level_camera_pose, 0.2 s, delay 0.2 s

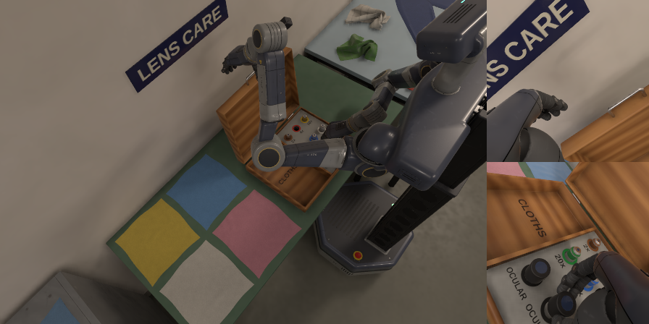R 244 1151 683, 0 100 -3, -98 1 20, 23, tips 15 25 124, 25 63 126, 6 64 125, -10 43 56, -22 41 51. L -69 738 712, 0 100 0, 75 0 -66, 96, tips 15 12 123, 21 -106 124, 4 -106 125, -13 -107 122, -28 -104 102. Base. Camera 1224, -9 87 48, 99 11 0
R561788421500600497402501520023t500500500i500500500m500500500r500500500l500500500 L483684428500600500575500434096t500500500i500500500m500500500r500500500l500500500 B500500500

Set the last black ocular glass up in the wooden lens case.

R561790421500600497402500520009t502513497i498491497m500495498r500499501
